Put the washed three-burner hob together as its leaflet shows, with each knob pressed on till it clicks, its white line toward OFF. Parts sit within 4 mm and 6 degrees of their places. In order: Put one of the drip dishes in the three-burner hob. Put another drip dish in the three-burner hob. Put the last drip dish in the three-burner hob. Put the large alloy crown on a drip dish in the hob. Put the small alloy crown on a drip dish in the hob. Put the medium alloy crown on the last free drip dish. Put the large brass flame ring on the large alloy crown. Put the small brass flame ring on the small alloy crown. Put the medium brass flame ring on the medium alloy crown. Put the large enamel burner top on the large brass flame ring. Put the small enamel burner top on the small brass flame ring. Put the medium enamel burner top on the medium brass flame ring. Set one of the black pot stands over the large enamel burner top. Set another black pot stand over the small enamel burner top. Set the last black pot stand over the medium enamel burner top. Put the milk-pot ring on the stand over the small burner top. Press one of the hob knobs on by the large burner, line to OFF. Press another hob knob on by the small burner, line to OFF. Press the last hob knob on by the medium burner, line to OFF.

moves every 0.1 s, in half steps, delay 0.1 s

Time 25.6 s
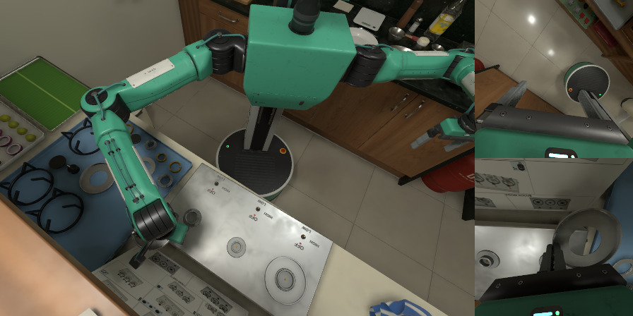C562 R468680274499600500405499532003e418628349 L678651344500600501400500506110e717626423

R614500474e566504434
R612500474498502500500e569504436
R611500476e573502439
R611500478e576502444
R611500480e582502445
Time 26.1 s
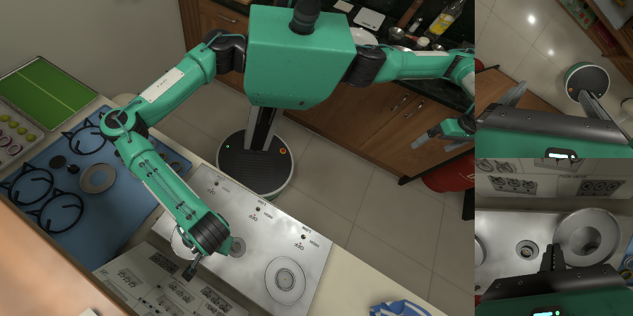C562 R499681267499600499405500533003e437629333 L678651344500600501400500506110e717626423

R608502481500502500500e585506449
R596502483e580502456
R581502487
R558502491498500500500
R539500496
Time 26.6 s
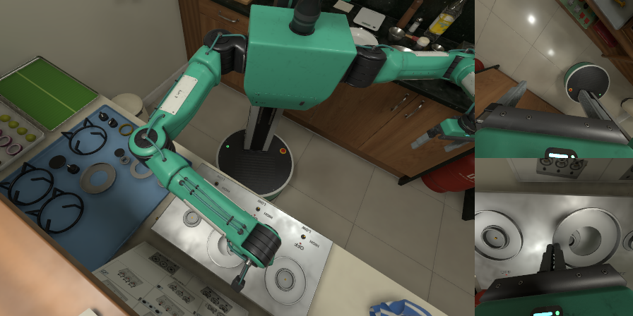C562 R525682262499600500406499533003e455629323 L678651344500600501400500506110e717626423

R516498499
R504498501
hold
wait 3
R495498503
hold
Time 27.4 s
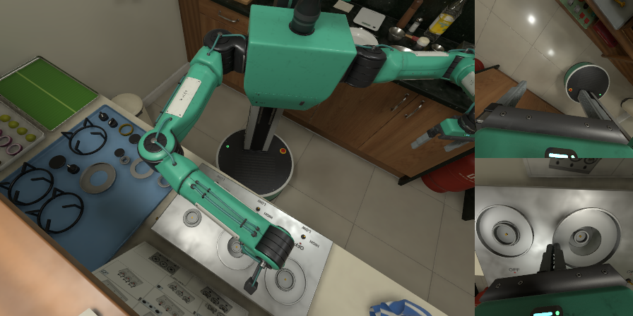C562 R528682261500600499406500533003e457630322 L678651344500600501400500506110e717626423

hold
hold
R498522502
R497544504502502502500
R497542504
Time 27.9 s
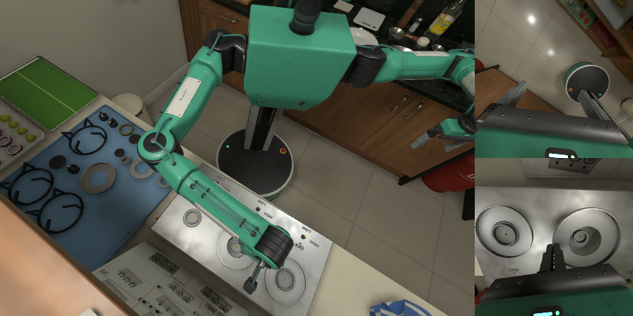C562 R528685261499600500406499534003e458632322 L678651344500600501400500506110e717626423

R498522502500500500500
R498512502
R497510504
R498506502
R500504502
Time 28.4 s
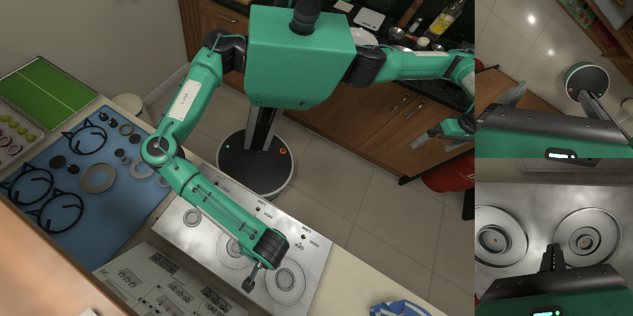C562 R528692262499600500406499534003e458635323 L678651344500600501400500506110e717626423

R500502502
hold
R498504502
hold
hold
R498498502
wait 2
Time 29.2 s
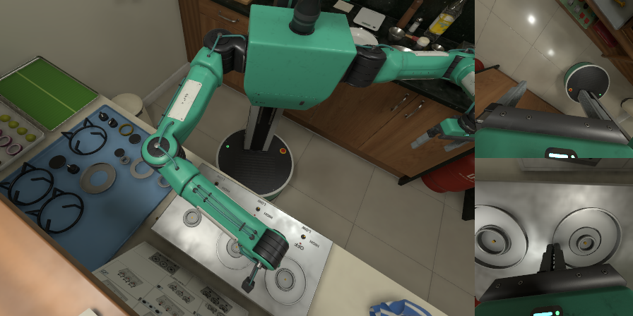C562 R528692261499600500406499534003e458635323 L678651344500600501400500506110e717626422

hold
R498498502500500500517
hold
hold
hold
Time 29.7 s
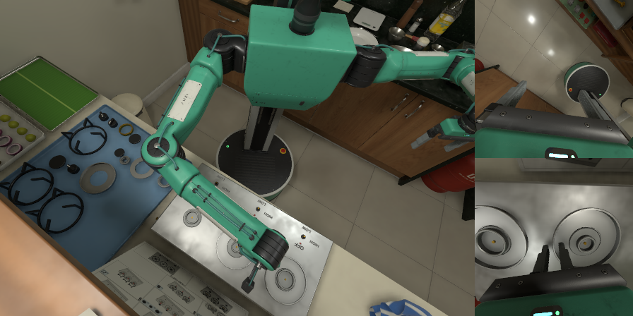C562 R528692261499600500406499534020e458635323 L678651344500600501400500506110e717626422

R499494504
R497484504
R487472508
R467462517
R441462529
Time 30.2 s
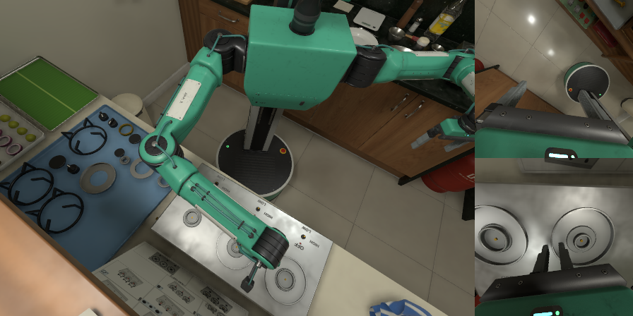C562 R525687263499600500406499534020e454633324 L678651344500600501400500506110e717626423

R418470541
R401482548e411490548
R396492550
R396496550
R396500552502502500500
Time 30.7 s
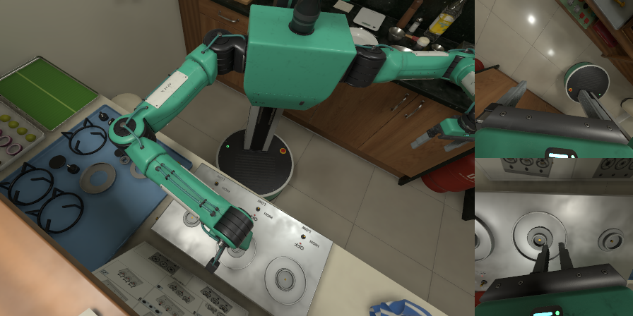C562 R500682274499600500406499534020e432631337 L678651344500600501400500506110e717626423

R396500552
R394500551e425492575
R396500550500502498500
R396500550
R396500550
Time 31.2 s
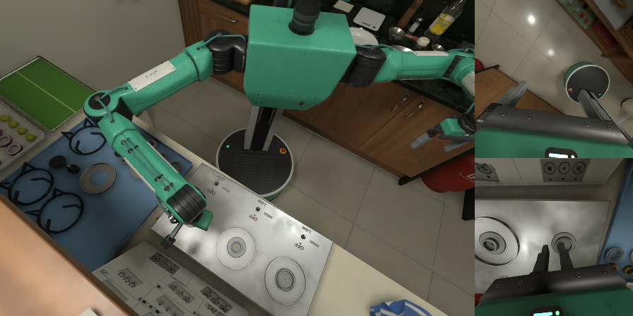C562 R473683287500600500406500535020e412630358 L678651344500600501400500506110e717626423

R396500550
R396502550
R396508550
R398514550e464486583
R398518550
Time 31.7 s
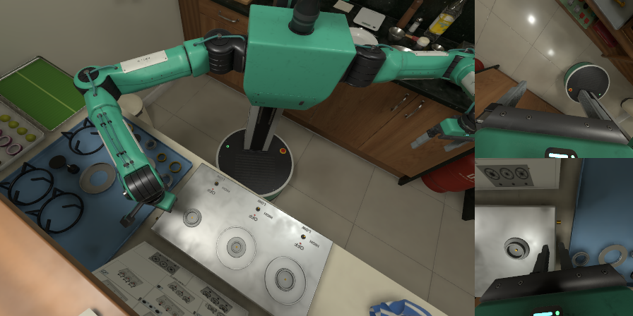C562 R446685300500600500406500535020e400628381 L678651344500600501400500506110e717626422

R399520548500502500500
R401524548
R401524548
R401526548
R401528548
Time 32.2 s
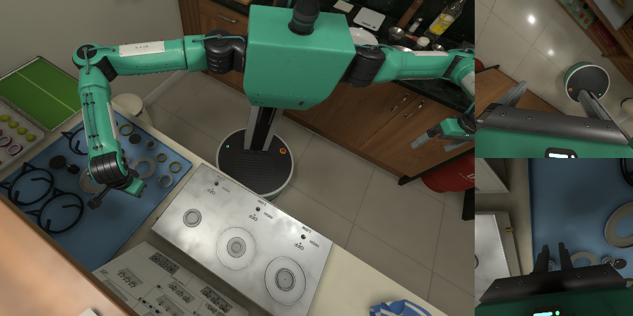C562 R419691312500600500407500536020e394626402 L678651344500600501400500506110e717626422

R401528548500502500500
R405526547
R418522541
R434518534500500500500
R452512522
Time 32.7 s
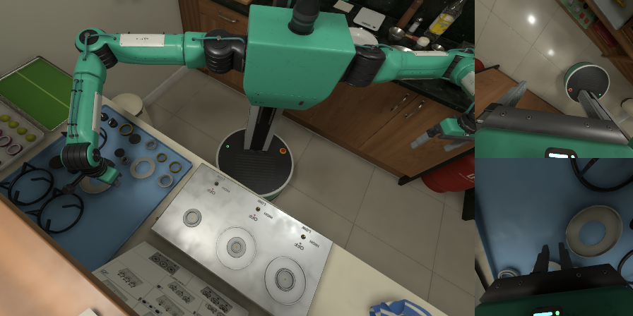C562 R396698323500600500407500537020e393624414 L678651344500600501400500506110e717626422

R471506515
R487502508
R497498504
hold
hold
hold
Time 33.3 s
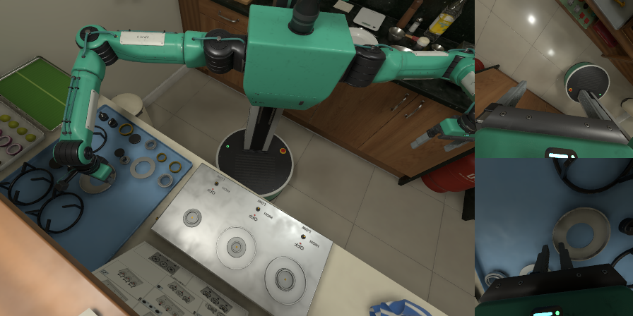C562 R392699325500600500407500537020e393624416 L678651344500600501400500506110e717626422

hold
R502498500
R504498501
hold
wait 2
R498516502
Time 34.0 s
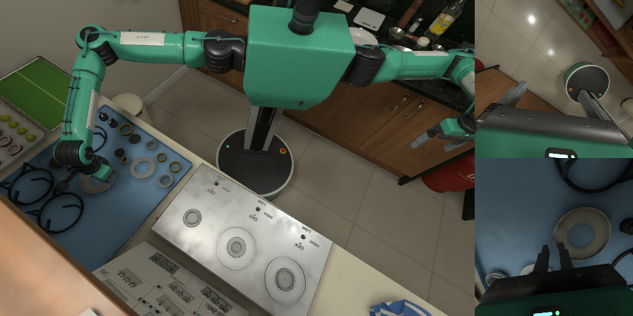C562 R392699325500600500407500537020e393624416 L678651344500600501400500506110e717626422

R496532499
R498534500
R500526502
R499516504
R500508502500500500500
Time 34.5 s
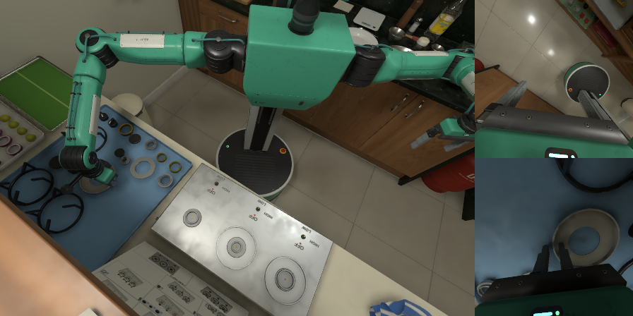C562 R392706325500600500407500537020e393625414 L678651344500600501400500506110e717626422

hold
hold
R502498502500500500480
hold
hold
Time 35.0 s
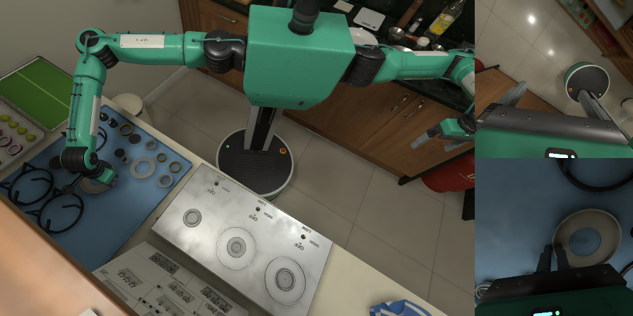C562 R392707325500600500407500537003e393625414 L678651344500600501400500506110e717626422

hold
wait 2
R502486500
R506472499
R521456493
R541448486
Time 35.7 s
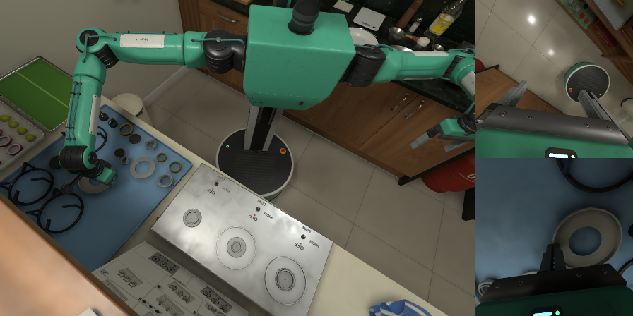C562 R393703324500600500407500537003e393624414 L677651344500600501400500506110e717626422

R565450474
R585460465
R596468461500498500500
R595472463e503504446
R597472463
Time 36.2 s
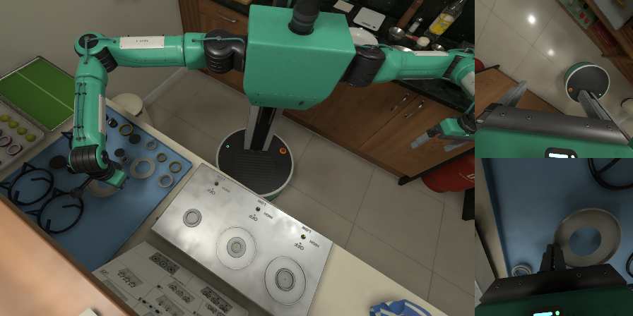C562 R413693316500600500407500536003e394626405 L678651344500600501400500506110e717626422

R597470463
R597474463500498500500
R596472461
R596474461
R595476463e523500423
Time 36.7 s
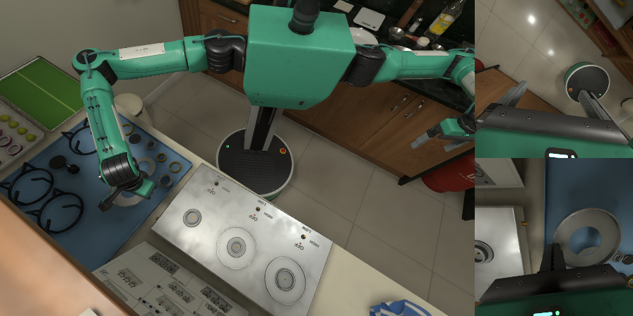C562 R438686306500600500407500536003e398628387 L678651344500600501400500506110e717626422

R597478463
R597478463500498500500
R597484463
R598490461
R600496462
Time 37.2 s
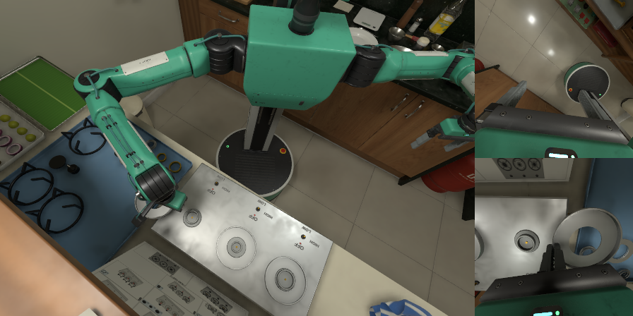C562 R464681296500600501406500535003e407629366 L678651344500600501400500506110e717626422

R597500463498498500500e554506420
R584502467e552504430
R569500473e546502443
R552500480
R535500487
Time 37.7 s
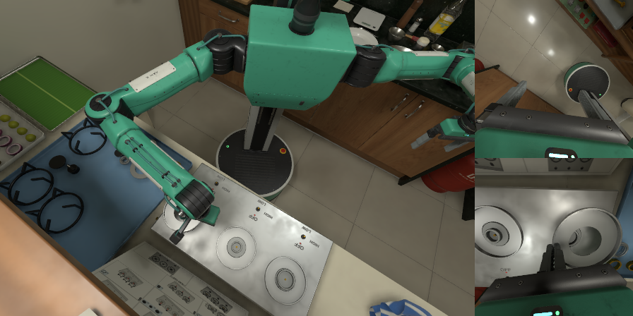C562 R487682286500600500406500534003e419630349 L678651344500600501400500506110e717626423

R515502494
hold
hold
hold
hold
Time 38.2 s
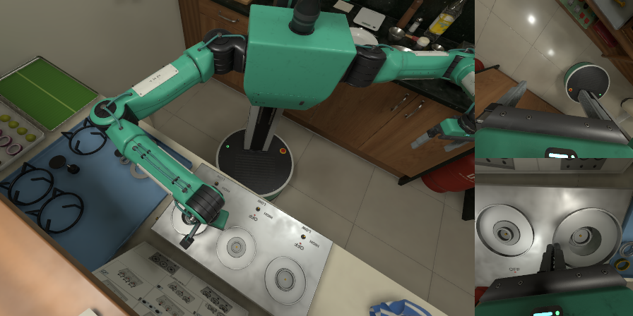C562 R490682285501600500406501534003e420631347 L678651344500600501400500506110e717626423

R499498504500500502500
R497498504
hold
hold
hold
R496522501502500500500
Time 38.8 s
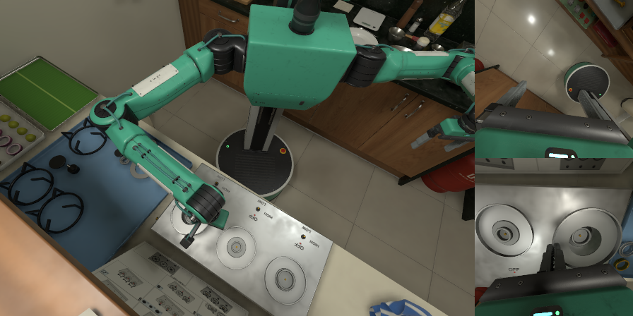C562 R490682285500600500406500534003e420631347 L678651344500600501400500506110e717626423

R494544501
R496542501502498500500
R498524500
R500512502
R500510502
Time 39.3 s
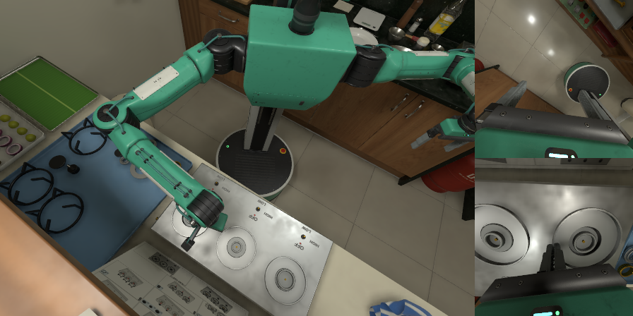C562 R489690285500600501406499533003e421635347 L678651344500600501400500506110e717626423

R498508502
R498504502
R498502502
R498504502
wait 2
R498498502
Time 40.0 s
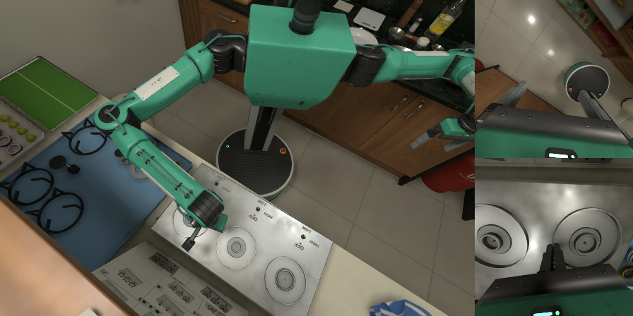C562 R489692285500600501406499533003e421635348 L678651344500600501400500506110e717626423

hold
hold
hold
R498500502500500500517
hold
hold
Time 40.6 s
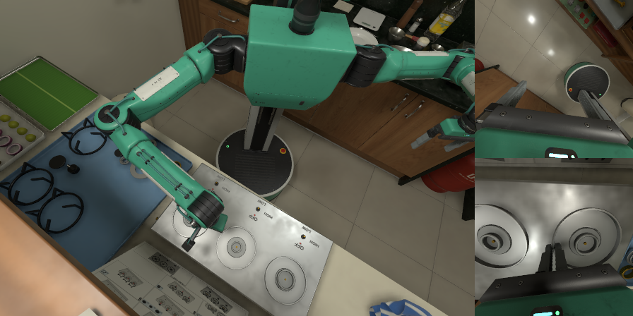C562 R489692285500600501406499533020e421635348 L678651344500600501400500506110e717626423

R500498502
R500494502
R497484504
R490474513500496500500
R476464524500488500500
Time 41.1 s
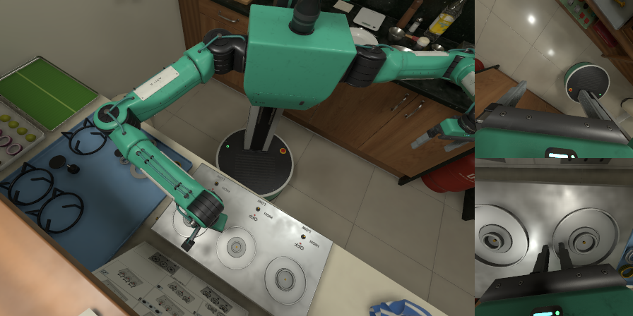C562 R488689286500600501405499532020e420634348 L678651344500600501400500506110e717626423

R459462540500480500540
R443470553500472500540
R433480564500466500540
R430490566500464498526
R430496566500464498500
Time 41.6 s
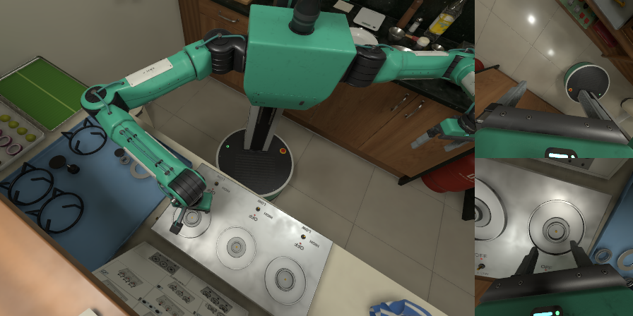C562 R474683299500600500400500507074e408631364 L678651344500600501400500506110e717626423

R428500565502466500500
R430500566502466500500
R430502566500464500500
R430510566500464500500
R430526566500466500500
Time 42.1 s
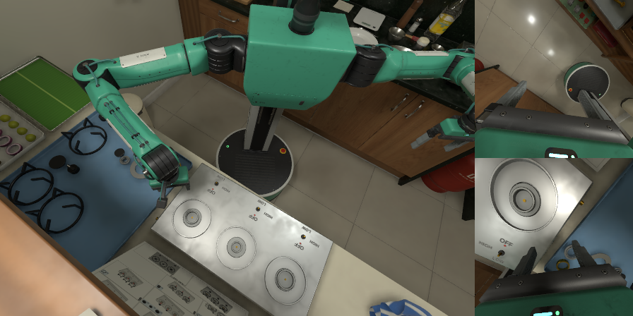C562 R455684316500600500403500474074e397628388 L678651344500600501400500506110e717626422

R437540561500468500500
R447548552502474500500
R461546540502480500500
R473538526500488500500
R484524514500492500500
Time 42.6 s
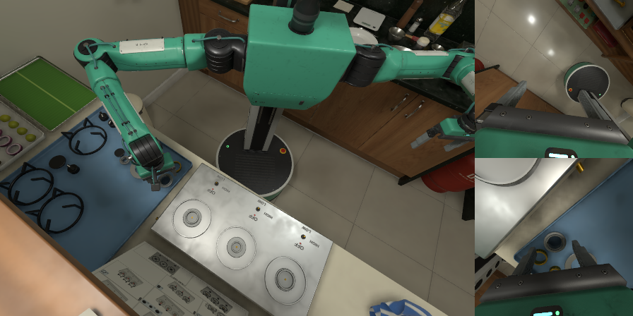C562 R443695328500600500411500454074e394627405 L678651344500600501400500506110e717626422

R493510507
R497500504500500500500
R502498502
hold
R502506502
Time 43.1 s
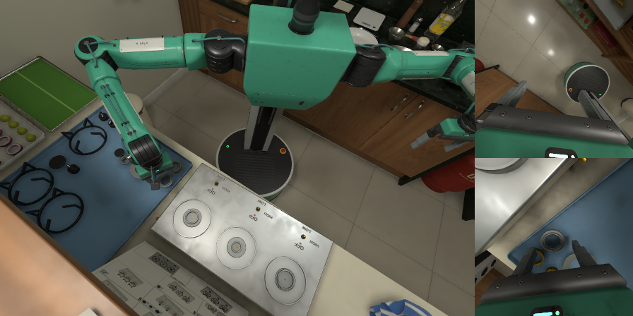C562 R442696328500600500412500453074e394627406 L678651344500600501400500506110e717626422

R504522503
R504536503498500500500
R504538503
R502532502
R500520502
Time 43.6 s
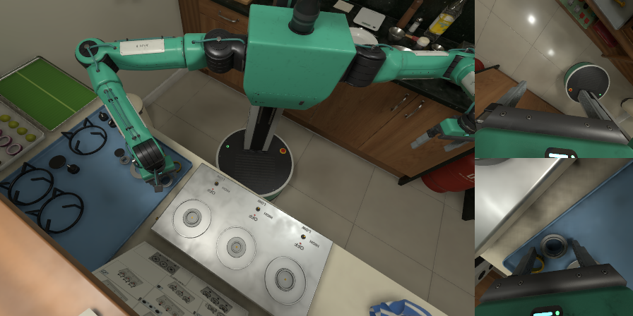C562 R443704329500600500412500453074e394628405 L678651344500600501400500506110e717626422

R500510502
hold
hold
R500498502500500500460
R500500502500500500460
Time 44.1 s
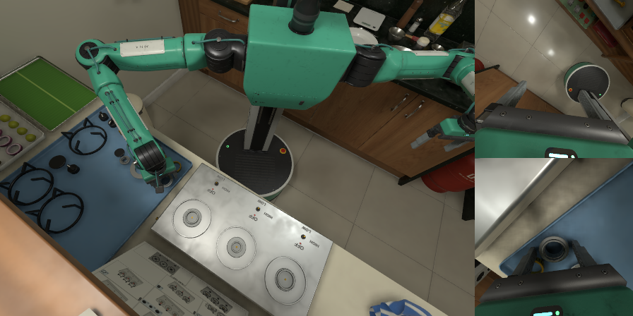C562 R443706329500600500412500453061e394628405 L678651344500600501400500506110e717626422

R500500502500500500460
R500500502500500500490
R500500502500500500490
R500500502500500500490
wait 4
R500486502
R502468500
R505446497
R511430492500502500500
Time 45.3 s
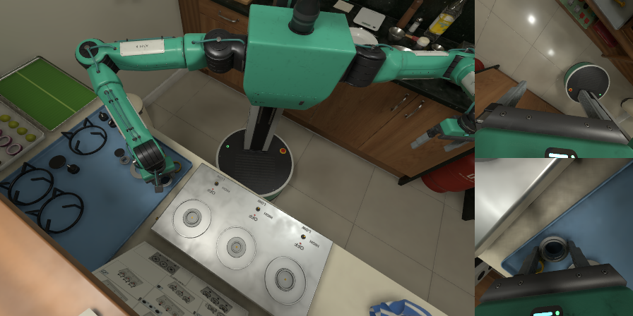C562 R443702328500600500412500453058e394627405 L678651344500600501400500506110e717626422

R530422479500508500500e504492466
R551422462500512500500e508492437
R568432446500514500500e517504412
R577448440500516500500e525510397
R583468439500518500500e532510392
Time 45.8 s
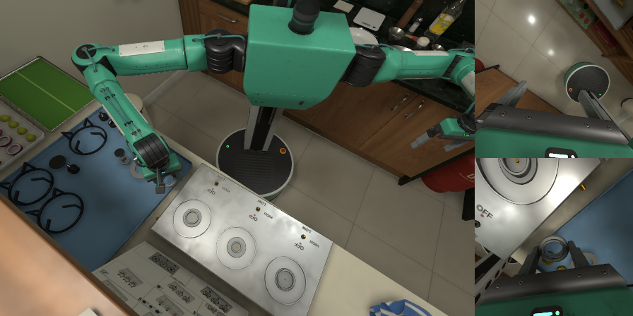C562 R455683319500600500408500461058e397627388 L678651344500600501400500506110e717626422

R586482435500518500500e538504391
R586492433498518500500e549508390
R586496433498520500500
R586496433498520500500
R586498435498518500500
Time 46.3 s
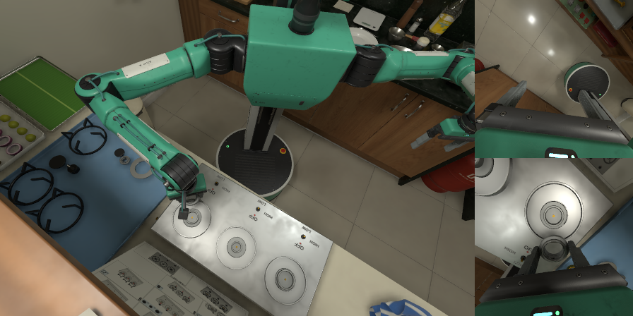C562 R478680301500600500402500478058e410630360 L678651344500600501400500506110e717626422

R586498435498518500500
R586498433498520500500
R586498433498520500500e578498420
R586498433498518500500
R586498433498518500500
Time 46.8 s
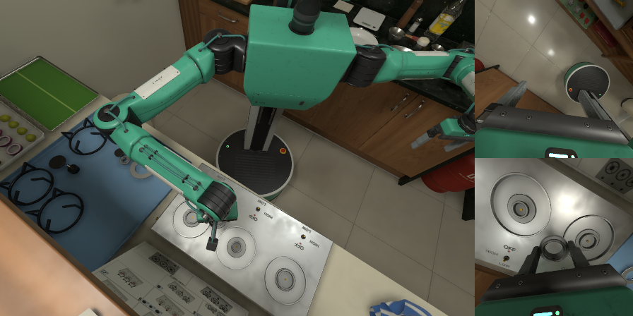C562 R501680283500600500400500496058e430630338 L678651344500600501400500506110e717626422

R586498435498520500500
R584496435498520500500
R584496433498518500500
R584498433498518500500e604490450
R584498433498520500500
